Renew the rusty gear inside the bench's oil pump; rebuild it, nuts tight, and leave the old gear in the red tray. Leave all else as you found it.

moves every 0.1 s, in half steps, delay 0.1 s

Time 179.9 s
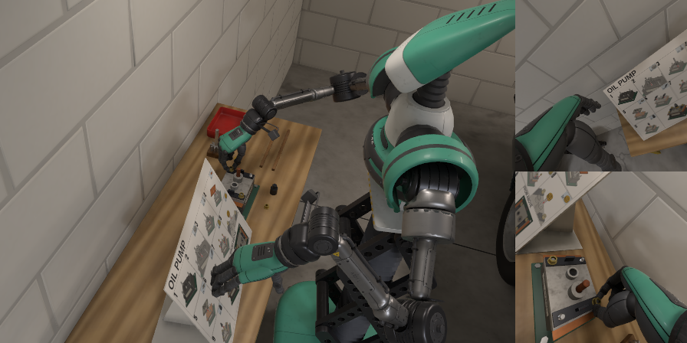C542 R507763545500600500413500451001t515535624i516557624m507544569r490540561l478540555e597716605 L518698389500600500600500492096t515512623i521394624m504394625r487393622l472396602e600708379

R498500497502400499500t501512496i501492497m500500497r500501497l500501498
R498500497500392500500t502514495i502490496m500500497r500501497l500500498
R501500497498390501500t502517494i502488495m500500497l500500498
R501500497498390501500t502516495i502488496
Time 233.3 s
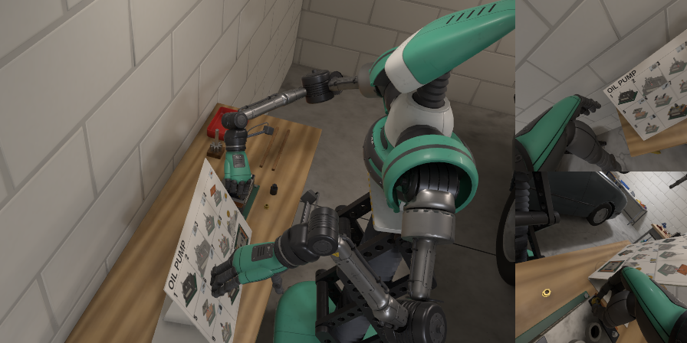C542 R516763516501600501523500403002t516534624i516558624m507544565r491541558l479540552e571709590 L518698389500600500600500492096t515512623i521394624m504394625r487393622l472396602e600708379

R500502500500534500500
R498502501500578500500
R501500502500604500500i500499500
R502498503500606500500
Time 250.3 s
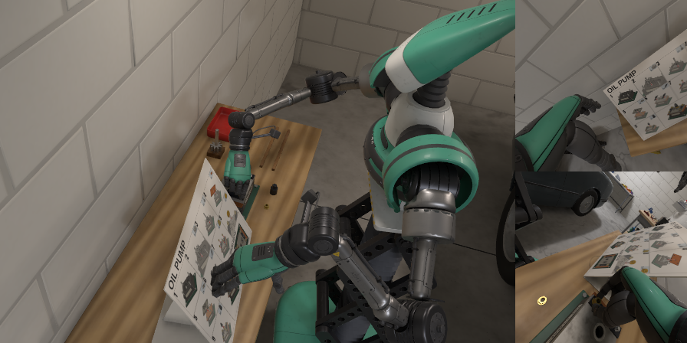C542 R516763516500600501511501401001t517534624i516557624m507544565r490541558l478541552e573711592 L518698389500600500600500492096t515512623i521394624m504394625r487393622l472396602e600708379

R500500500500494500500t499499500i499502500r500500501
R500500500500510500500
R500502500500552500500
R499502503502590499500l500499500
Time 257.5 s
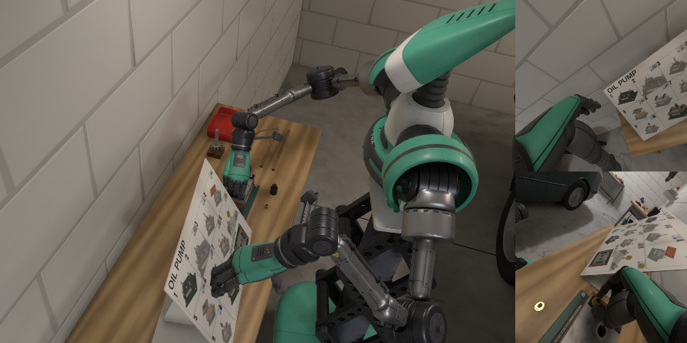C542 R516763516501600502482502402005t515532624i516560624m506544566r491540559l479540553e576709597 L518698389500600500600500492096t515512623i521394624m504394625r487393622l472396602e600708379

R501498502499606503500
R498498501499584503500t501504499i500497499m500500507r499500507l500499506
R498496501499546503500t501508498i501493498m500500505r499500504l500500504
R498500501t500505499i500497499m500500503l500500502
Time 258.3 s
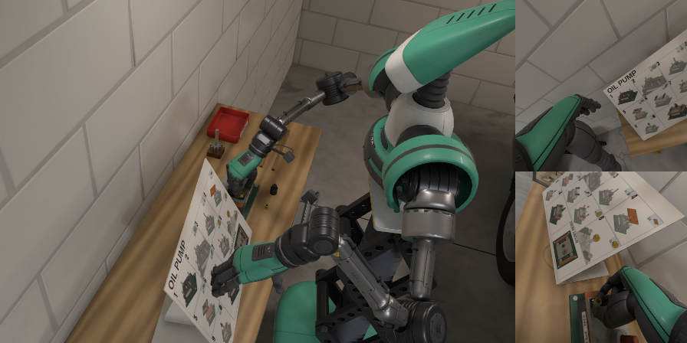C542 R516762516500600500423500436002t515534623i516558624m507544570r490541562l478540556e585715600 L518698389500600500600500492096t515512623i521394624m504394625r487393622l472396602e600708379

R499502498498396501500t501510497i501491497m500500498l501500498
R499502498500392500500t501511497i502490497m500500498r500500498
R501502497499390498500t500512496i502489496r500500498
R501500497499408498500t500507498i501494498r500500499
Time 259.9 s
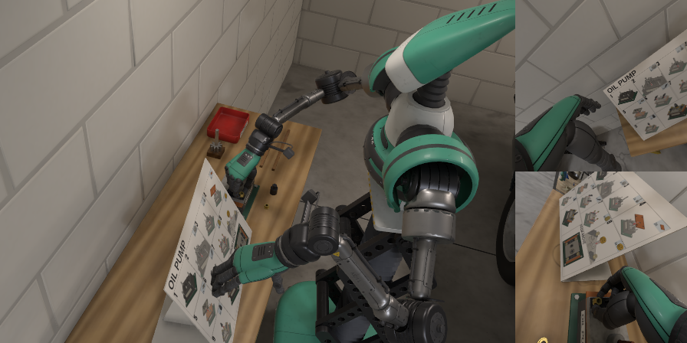C542 R516763516501600500425501434004t516533623i516560624m507544569r490541561l478540556e585715599 L518698389500600500600500492096t515512623i521394624m504394625r487393622l472396602e600708379

Rt502514496i502489496m500500497
R499500498502482499500t502515495i502489496m500500497
R499500498502444499500t502516495i502488496m500500497r500500497l500500498
R499502498500410500500t501517494i502487495m500500497l500500498e472474501
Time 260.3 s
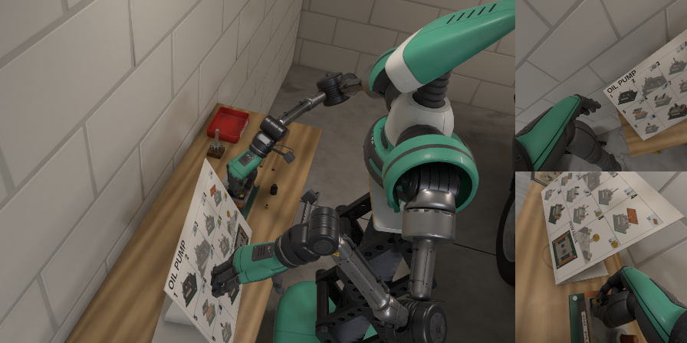C542 R516762516500600500422500437001t515535623i516558624m506544569r490541561l479540556e585716599 L518698389500600500600500492096t515512623i521394624m504394625r487393622l472396602e600708379

R499502498499394498500i502486495m500500497r500501497l500500498
R501502497499388498500m500500497l500501498
R501500497500388500500
R501500497497404499500t501510497i502491497l500500499
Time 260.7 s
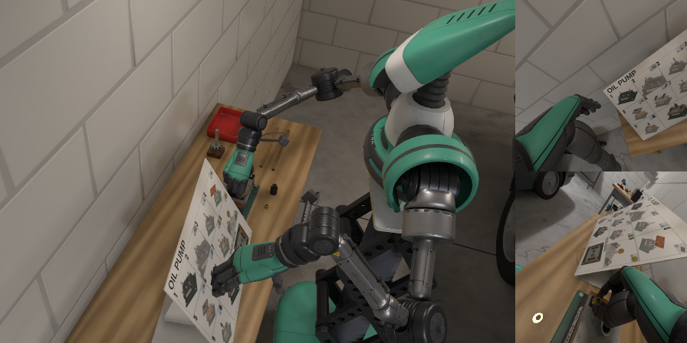C542 R516763516500600501479501402001t516535623i516558624m506544565r490542558l479540553e578711597 L518698389500600500600500492096t515512623i521394624m504394625r487393622l472396602e600708379

R501500497499444498500t500502500i500499500m500500501r500500501l500499501
R501500497500478500500t500499500i500501500r500499501
R502502499t499499500i499502500
Rm500500501
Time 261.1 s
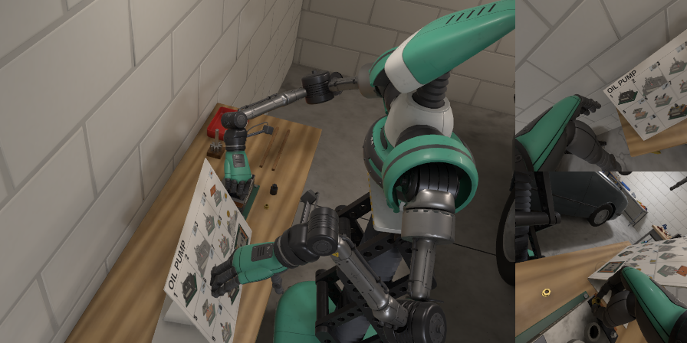C542 R516762515500600500524500403003t516533624i516558624m506544565r490541558l478540553e571710590 L518698389500600500600500492096t515512623i521394624m504394625r487393622l472396602e600708379

hold
Rt500501499
hold
Rt500502499
R500500500500514500500
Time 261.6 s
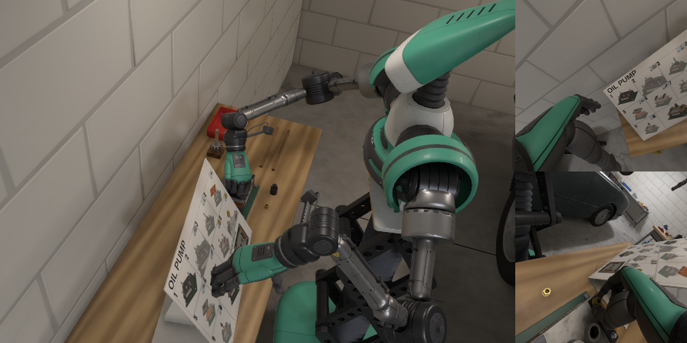C542 R516763515500600500524500403005t516532623i516560624m506544566r490541558l478540553e571710590 L518698389500600500600500492096t515512623i521394624m504394625r487393622l472396602e600708379

R500500500502552499500
R501500502502586499500
R502498503500602500500
R502498503498604501500t501503500
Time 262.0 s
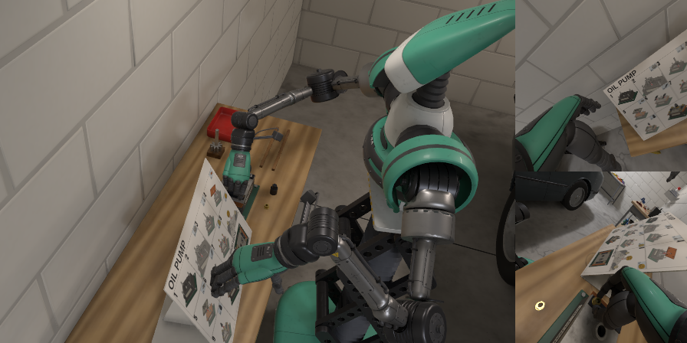C542 R516763516501600502484502401004t515533623i516560624m506544566r490541558l478540553e576711595 L518698389500600500600500492096t515512623i521394624m504394625r487393622l472396602e600708379

R501498502498604501500
R500498500498590501500i500498500m500500508r500499507l501499506
R497498499498552501500t501509497i501491497m500500505r500500505l501500504
Rt502516494i503485494m500500501r499501501l501501500
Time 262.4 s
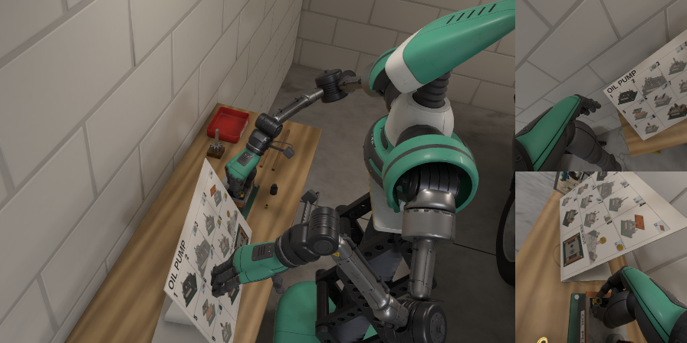C542 R516762516501600500427500432003t515533624i516560624m507543570r491540562l479539556e584713600 L518698389500600500600500492096t515512623i521394624m504394625r487393622l472396602e600708379

Rt502516494r500500497l501501497
R500500500501484502500t502517494i502487495m500500497r500500497
R501500497503448501500m500500497r500500497l500500498
R501500497502416499500m500500497l500500498
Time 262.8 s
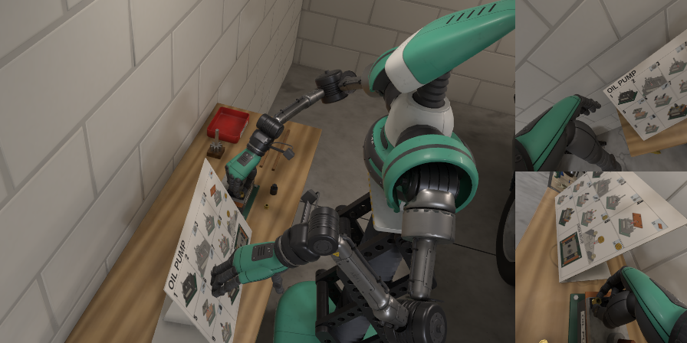C542 R516762516500600500430500428001t515535623i516557623m507544568r490540560l479540555e584714600 L518698389500600500600500492096t515512623i521394624m504394625r487393622l472396602e600708379

R499500498499402498500m500500497r500501497l500500498
R499500498497398499500m500500497l500501498
R501500497497396499500
R502500496500410500500t501510497i502492497
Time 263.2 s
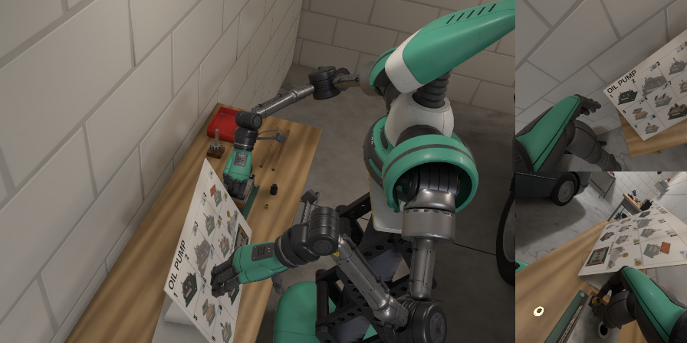C542 R516763516501600501491501400001t516535623i516557624m507544565r490541557l479541552e577709597 L518698389500600500600500492096t515512623i521394624m504394625r487393622l472396602e600708379

R502500496500446500500t500502500i500499500m500500501r500500501l500499501
R501500497t500499500i500501500l500499501
hold
R502500499502516499500m500500501
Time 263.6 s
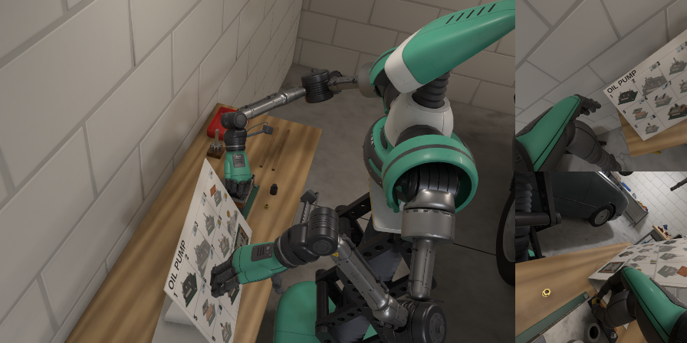C542 R516762515501600500524500403004t516532624i516558624m507544565r491541558l478540553e570709590 L518698389500600500600500492096t515512623i521394624m504394625r487393622l472396602e600708379

R501502502502556499500
R499502503500592500500
R501500504500606500500t500502499i500499500
R502500503500608500500e554522532
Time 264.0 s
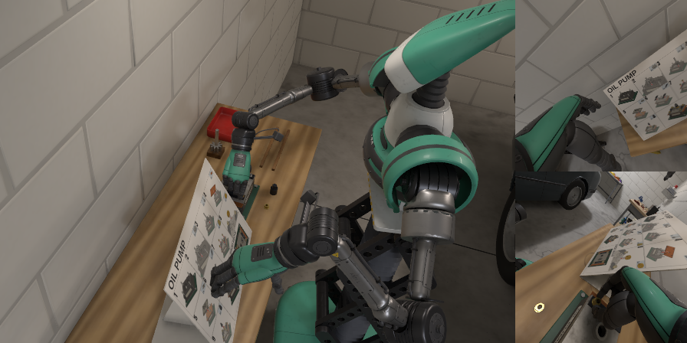C542 R516763516501600501481501402004t515532623i516559624m507544566r491541558l478540553e576710596 L518698389500600500600500492096t515512623i521394624m504394625r487393622l472396602e600708379

R503500501501610502500t501502500i500498500
R501498502499598503500i499500500m499500508r500499508l501499507e539542494
R498498501499560503500t501509498i501493498m499500506r500499506l501499505
Rt501510497i501492497m500500502r499500502l500500502
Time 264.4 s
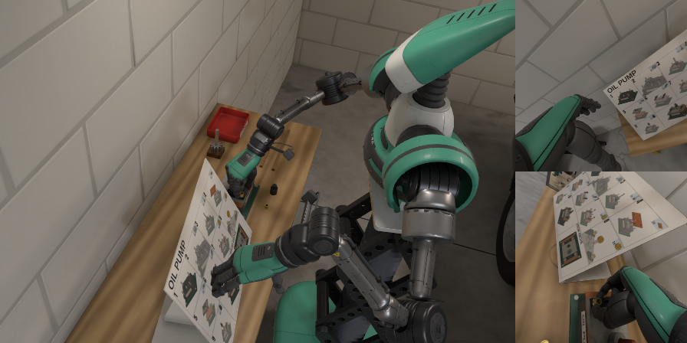C542 R516762516501600500422501437003t515533624i516559624m506543569r491540562l479539556e585715599 L518698389500600500600500492096t515512623i521394624m504394625r487393622l472396602e600708379

Rt501511497i502491497m500500497r499500497l500501498
R498500501500486500500t501513496i502491497
R500500500500448500500t501514496i502490497m500500497r500500497l501501498
R499500498500412500500t501515495i501489496m500500497l501501498
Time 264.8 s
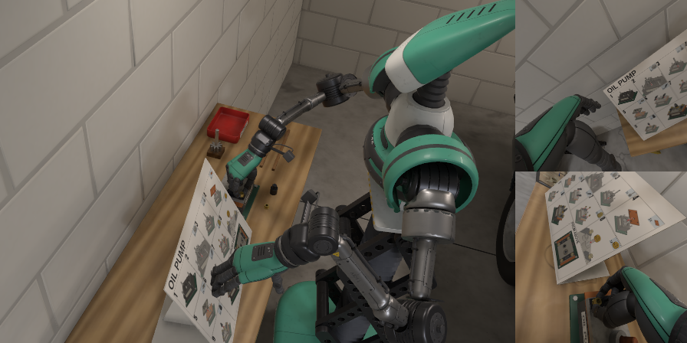C542 R516762516501600500425501434001t515534623i517558624m506544568r490540561l478540556e586716599 L518698389500600500600500492096t515512623i521394624m504394625r487393622l472396602e600708379

R499500498500394500500t501515495i501487495m500500497r500501497l500501498
R498500497500390500500t501516494i502485494m500500497l500500498
R499500496499388498500t501517494m500501498r500501498l500500498
R501500497497400499500t501511497i502490497
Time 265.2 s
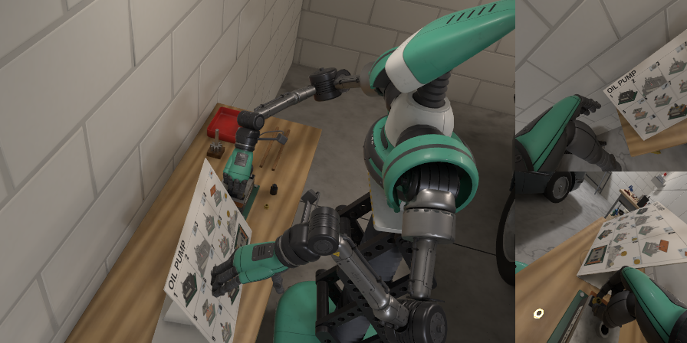C542 R516762516500600502487502401001t516535623i516557624m506544565r490541558l478541553e578711597 L518698389500600500600500492096t515512623i521394624m504394625r487393622l472396602e600708379

R501500497497438499500t500503499i500498499m500500501r500500501l500500501
Rt500499500i500501500
Ri499502500
R502500499500512500500i500501500
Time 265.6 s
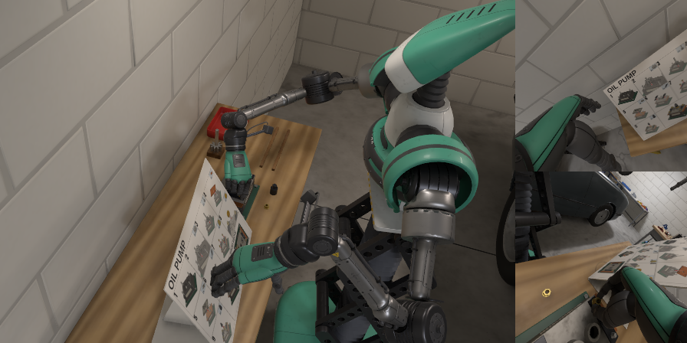C542 R516762515501600500523500403003t516533624i516558624m506544565r490541559l478541553e571710590 L518698389500600500600500492096t515512623i521394624m504394625r487393622l472396602e600708379

R500502500502552499500
R499502503502590499500
R501500504500606500500
R502500503498606501500
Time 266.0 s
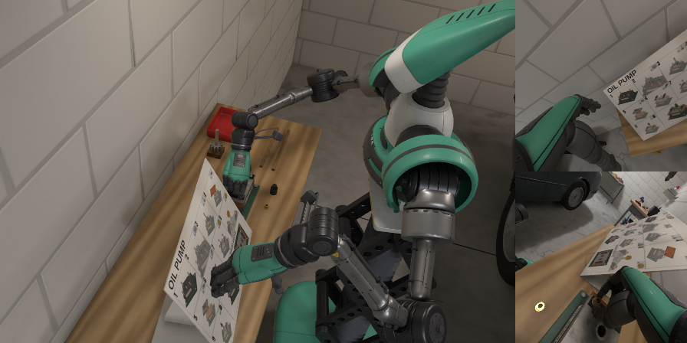C542 R516763516501600501482502402004t515532624i516560624m506544565r490541559l478541554e576711595 L518698389500600500600500492096t515512623i521394624m504394625r487393622l472396602e600708379

R501500502498606501500i500499500
R500500500499600503500t500502500i500501501m500499509r500499507l501498506
R498498501501564502500t501509498i501494499m500499507r500499505l501499504
R500500500501526502500t501516495i502487495m500500502r500500501l501500501
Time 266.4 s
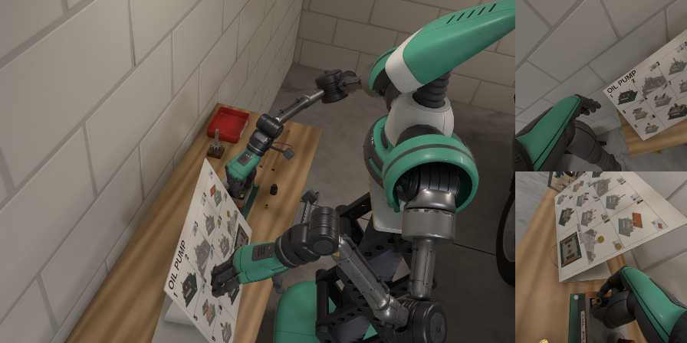C542 R516762516500600500423500436004t515533624i516560625m507543570r490540562l479539556e584714600 L518698389500600500600500492096t515512623i521394624m504394625r487393622l472396602e600708379

Rt501513496i501490496m500500497
R499500498500492500500t501515495i501489496r500500497l500500498
R499500498500456500500t502516495i502489496m500500497r500500497l500500498
R499500498500418500500t502517495i502488496m500500497l500501498
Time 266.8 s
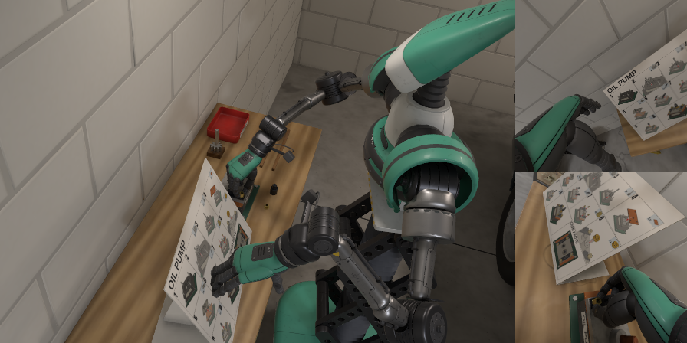C542 R516762516500600500423501436001t515534624i516558624m507543569r490541561l479540556e585715599 L518698389500600500600500492096t515512623i521394624m504394625r487393622l472396602e600708379

R499500498500398500500t502518494i502487495m500500497r500501497l501501498
R499500496499394498500i502485494m500500497l500501498
R499500496499392498500
R499500496499394498500t502514495i502488496r500501499l500500499
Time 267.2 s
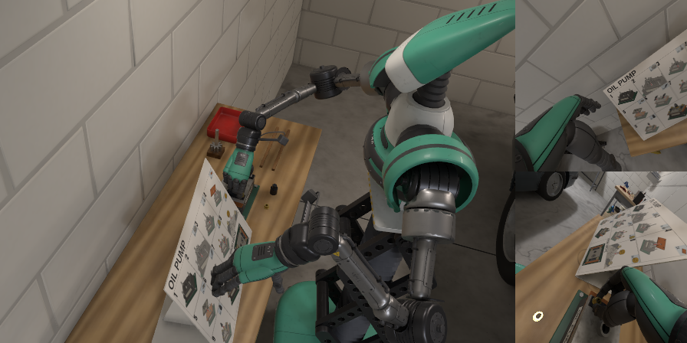C542 R516762516501600501482501402000t515535624i516558624m507543565r490541558l479541553e578709598 L518698389500600500600500492096t515512623i521394624m504394625r487393622l472396602e600708379

R502500496497426499500t501506499i501496499m500500501r499500500
Rt499500500i500501500r500500501l500500501
R502500499500492500500t499500500i500502500
Rt499499499i499503500
